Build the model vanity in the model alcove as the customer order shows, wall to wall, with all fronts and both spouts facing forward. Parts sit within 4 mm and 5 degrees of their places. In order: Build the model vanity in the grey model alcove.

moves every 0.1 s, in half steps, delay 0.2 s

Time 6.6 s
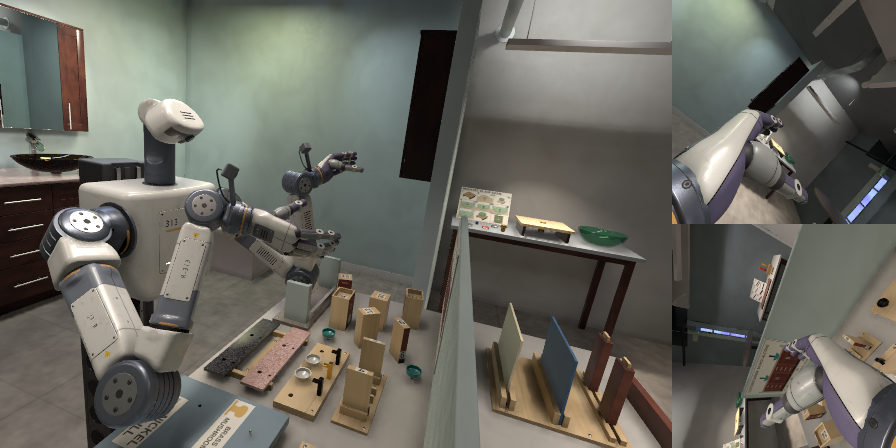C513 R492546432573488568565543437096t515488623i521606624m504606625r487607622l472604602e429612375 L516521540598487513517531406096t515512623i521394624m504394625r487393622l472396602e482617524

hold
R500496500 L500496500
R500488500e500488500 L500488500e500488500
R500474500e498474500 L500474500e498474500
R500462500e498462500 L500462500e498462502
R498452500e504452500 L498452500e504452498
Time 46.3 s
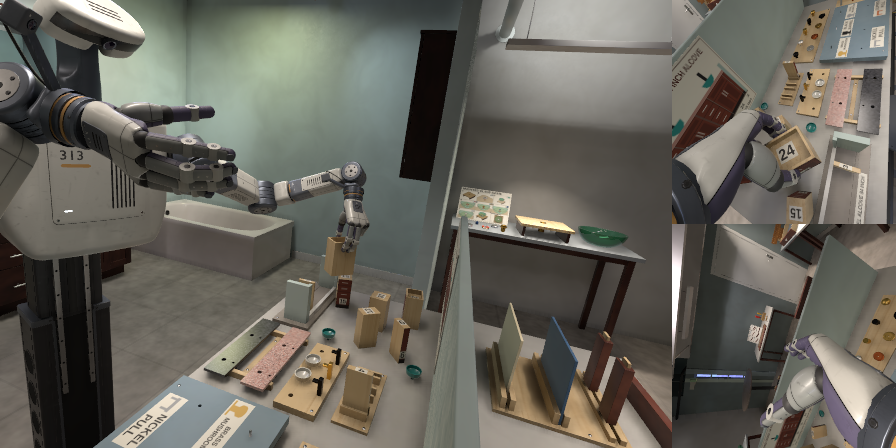C513 R460506361588488546546543422096t515488623i521606624m504606625r487607622l472604602e384572324 L510582514478597506458484589050t515486624i523421625m506421626r490457556l478458551e440560546

L481494516501460502500
L483496515500462500500
L483498515500462500500
L481498516500462500500
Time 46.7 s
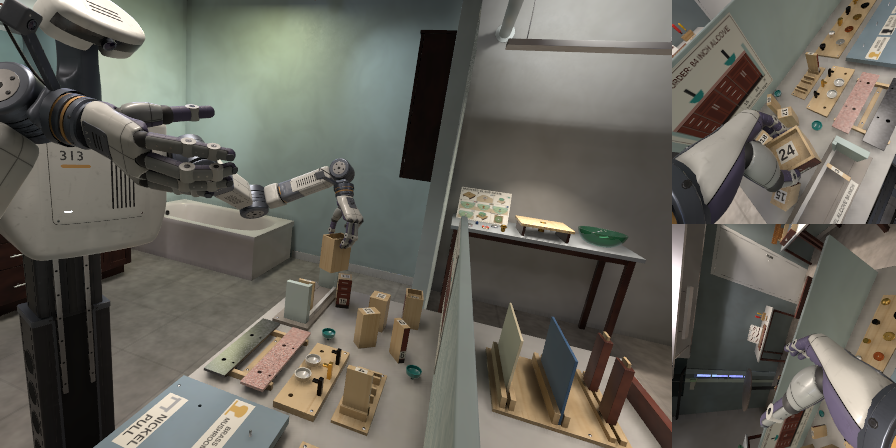C513 R460506361588488546546543422096t515488623i521606624m504606625r487607622l472604602e384572324 L506580517476597499432484571050t515486624i523421625m506421626r490457556l478458551e430566546

L481498516500462500500
L481500516500462500500
L478504519500464500500
L459518532500476500500e444522493
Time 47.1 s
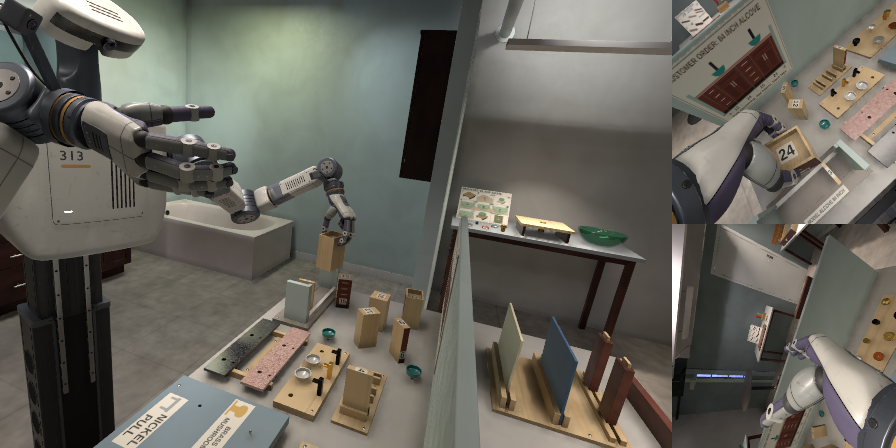C513 R460506361588488546546543422096t515488623i521606624m504606625r487607622l472604602e384572324 L503580520477597493416484552050t515486624i523421625m506421626r490457556l478458551e425569546

L444540547500490500500e426526489
L448568544500498500500
L464590529
L485600513
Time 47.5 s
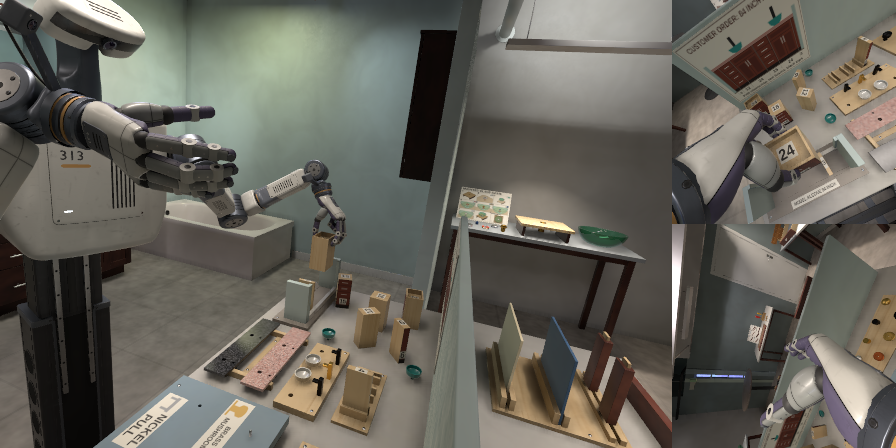C513 R460506361588488546546543422096t515488623i521606624m504606625r487607622l472604602e384572324 L495585526479597489408484536050t515486624i523421625m506421625r490457556l478458551e413574544

L497596503
L499580498
L499560498
L500532500
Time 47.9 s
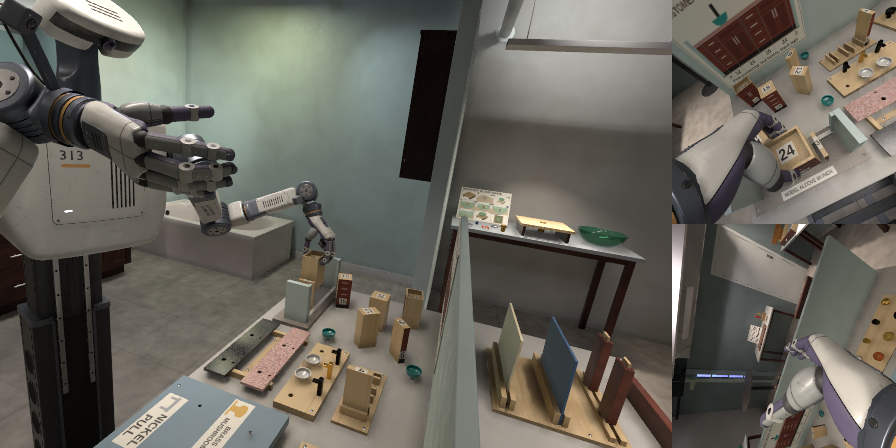C513 R460506361588488546546543422096t515488623i521606624m504606625r487607622l472604602e384572324 L491604530479597489408484536050t515486624i523421625m506421626r490457556l478458551e404581539

hold
hold
hold
hold
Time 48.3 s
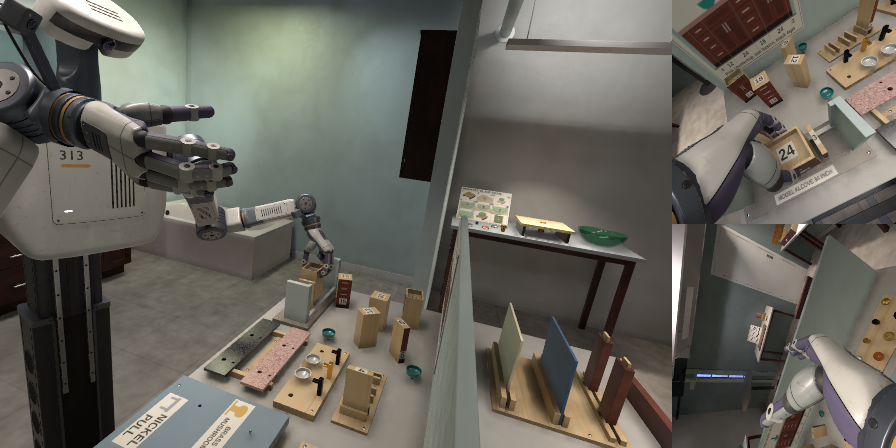C513 R460506361588488546546543422096t515488623i521606624m504606625r487607622l472604602e384572324 L491613530479597489408484537050t515486624i523421625m506421626r490457556l478458551e402584536

L496508495
L495518489501500498500
L495522489t501471493i500514498
L498520494
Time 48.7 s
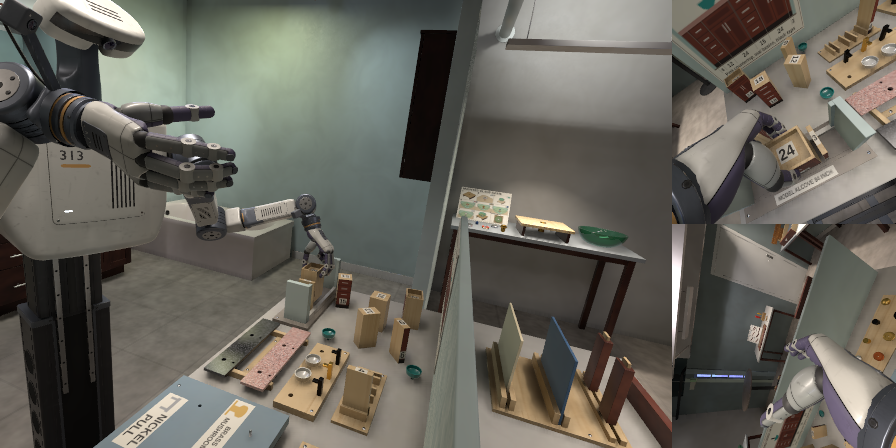C513 R460506361588488546546543422096t515488623i521606624m504606625r487607622l472604602e384572324 L491614530479597489408484536050t515486624i523421625m506421625r490457556l478458551e402584536

L501516498
L501512498
L497506488496498501500
L494502479
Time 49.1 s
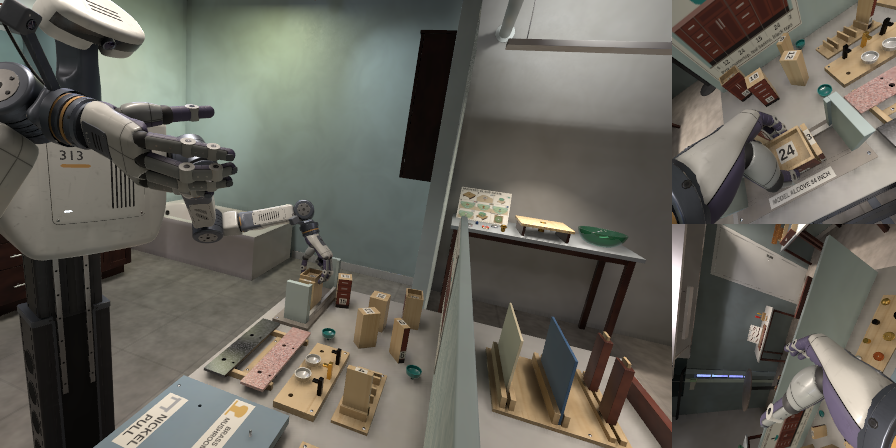C513 R460506361588488546546543422096t515488623i521606624m504606625r487607622l472604602e384572324 L490618529480597490408485536050t515486624i524421625m506421626r490457556l478458551e400585534

L491500475496500501500
L491498475
L492498477
L492500479
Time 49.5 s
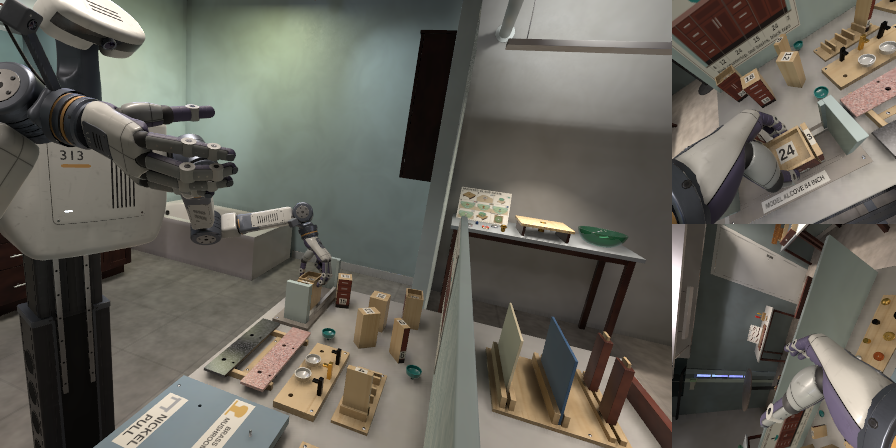C513 R460506361588488546546543422096t515488623i521606624m504606625r487607622l472604602e384572324 L489619525479597487408485536050t514486624i524421625m506421626r490457556l478458551e399587533

L493500481
L493498481
L495496483t503471494m499517495
L495498483
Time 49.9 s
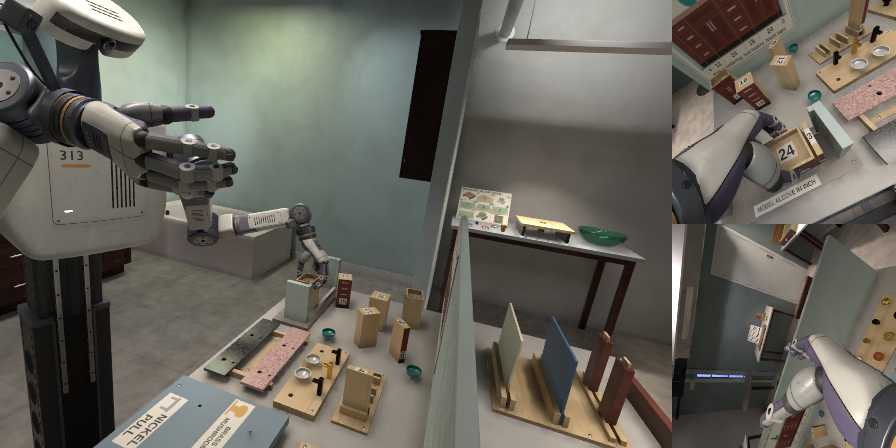C513 R460506361588488546546543422096t515488623i521606624m504606625r487607622l472604602e384572324 L487620521479597487408485536050t514486624i524421625m506421626r490457556l478458551e397588532

L494498485
L494500487
L497500488
L499500488
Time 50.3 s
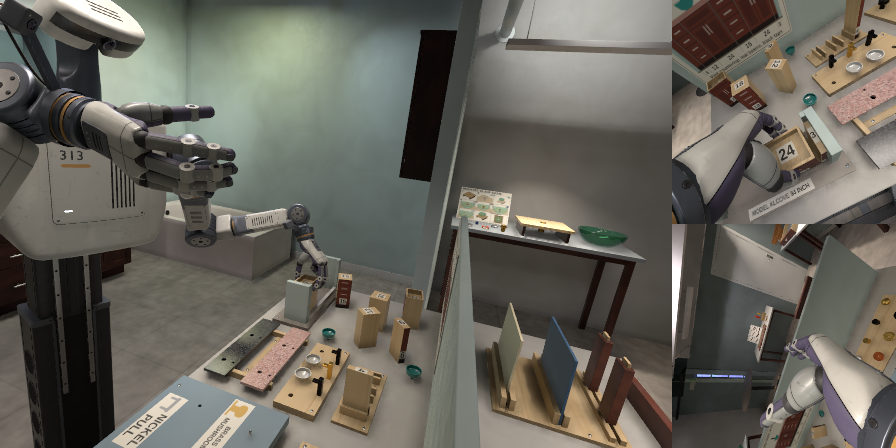C513 R460506361588488546546543422096t515488623i521606624m504606625r487607622l472604602e384572324 L486619517479597487408485536050t515486624i524421625m506421625r490457556l478458551e396588531

L500502492
L499506498
hold
hold
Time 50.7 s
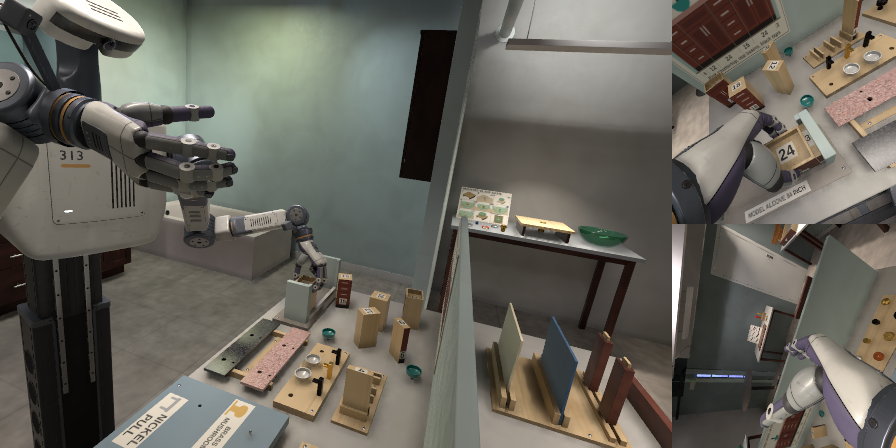C513 R460506361588488546546543422096t515488623i521606624m504606625r487607622l472604602e384572324 L486620515479597487408485536050t515486624i524421625m506421625r490457556l478458551e395589530

hold
L499500498t501485498i499507499m500508498
Lt501500500i500500501m500501500
Lt500502500i500498500m500498500
Lt500504500i500496500m500496500
Lt500508500i500492500m500492500r500501502l500501501
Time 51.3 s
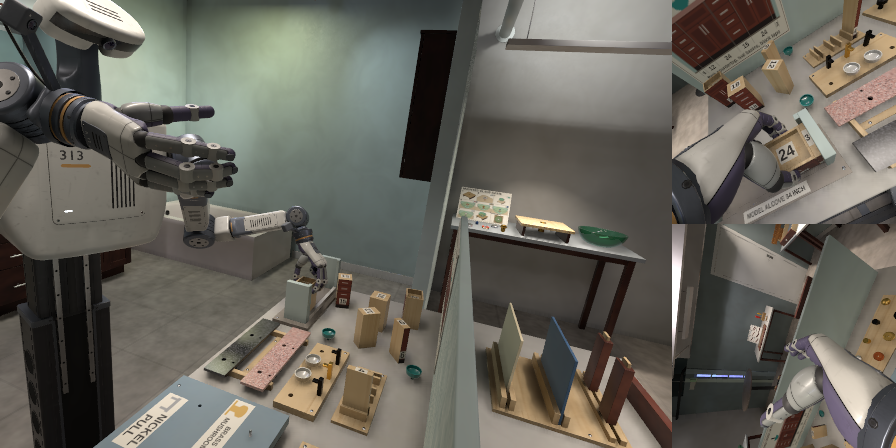C513 R460506361588488546546543422096t515488623i521606624m504606625r487607622l472604602e384572324 L486621515479597487408485536053t515488624i524420626m506420626r490457556l478458551e395589530

Lt500506500i500494500m500494500r500503503l501503503
Lt500502500r500502506l500501504
Lr500501504l500501503
Li500501500l501501505
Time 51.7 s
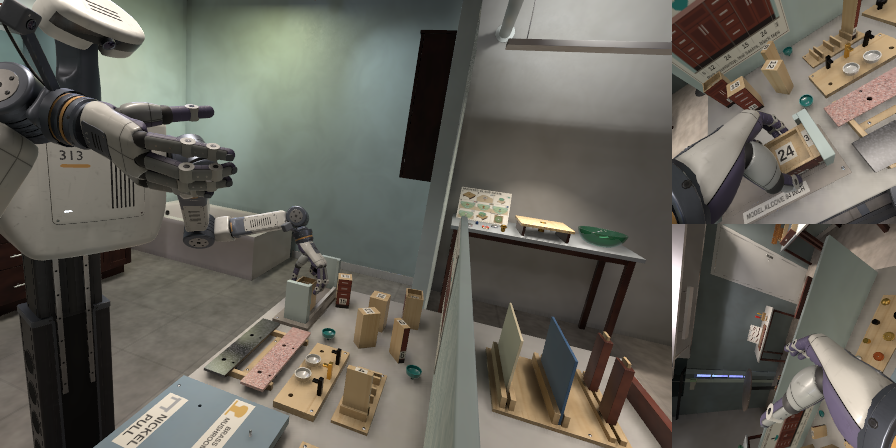C513 R460506361588488546546543422096t515488623i521606624m504606625r487607622l472604602e384572324 L486620515479597487408485536067t515495624i524413626m506413626r490459558l478460553e395589530

Lr500500502
Lr500500502l501500504
Lr500500502l500500502
Lr500500502
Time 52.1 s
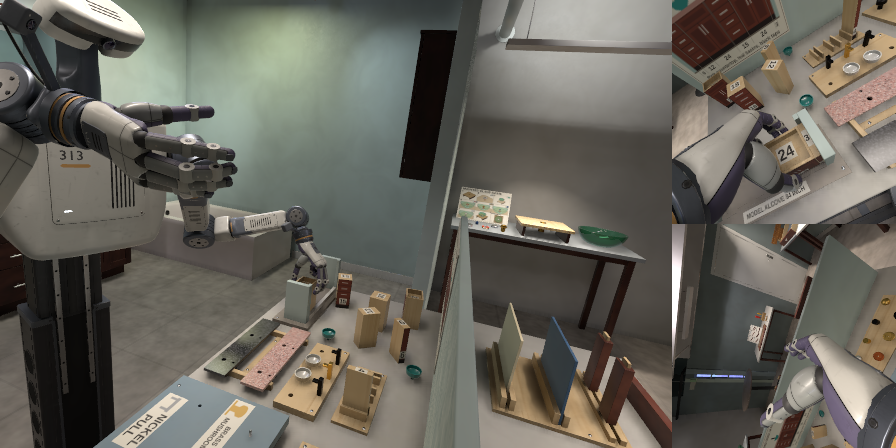C513 R460506361588488546546543422096t515488623i521606624m504606625r487607622l472604602e384572324 L486621515479597487408485536066t515494624i524413626m506413626r490460563l479461558e395589530

L500496500m501500500r500500502
L501474502502498499500r500500502
L508448498506496498500t500494500i500504500m500506500
L530436481515490494500t500488500i500511500m500512500
L554440462522484490500t500488500m500512500
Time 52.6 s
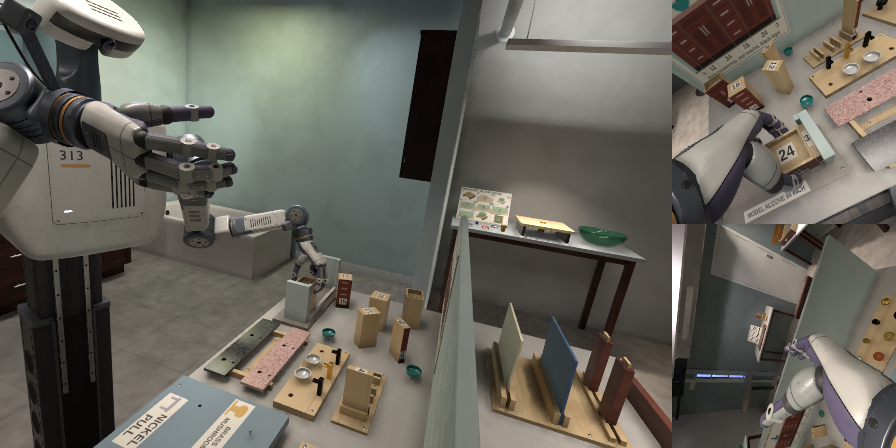C513 R460506361588488546546543422096t515488623i521606624m504606625r487607622l472604602e384572324 L486619515479597487408485536066t515494624i524413626m506413626r490460565l478461559e396588530

L576458444528480488500t500489500i500510500m500505500
L587480434530478488500t500497500m500505500
L593494431530478489500t500498500
L593498431530478489500t500499499i499503499m500502499
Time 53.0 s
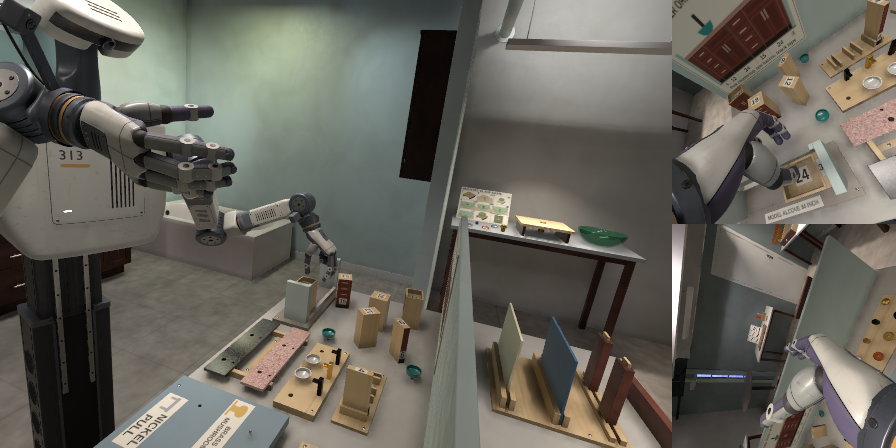C513 R460506361588488546546543422096t515488623i521606624m504606625r487607622l472604602e384572324 L496607509486599500404486524041t515481624i524425626m506425626r490460566l478461559e406587534

L593500431531478491500t501491499i499505499m500504499r500500498l500499498
L593502431531478491500t500499500i500500499m500501500r500500501l501500500e636486460
L593504432531478493500i500498500r500500501e633486440
L595506430532478495500r500500501l500500501
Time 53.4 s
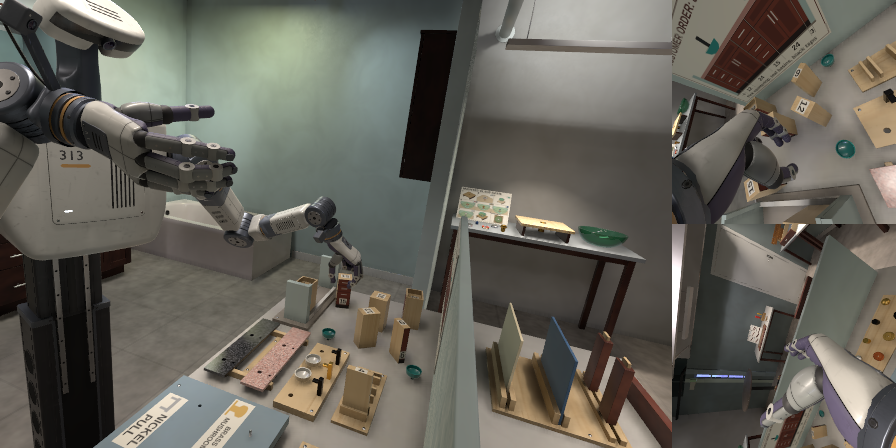C513 R460506361588488546546543422096t515488623i521606624m504606625r487607622l472604602e384572324 L516606495491598520401490506032t515477624i523431625m506429625r490460565l478461559e432585532

L595504430532478495500
L593506431532478497500
L593510431531478500500
L589516434529480500500
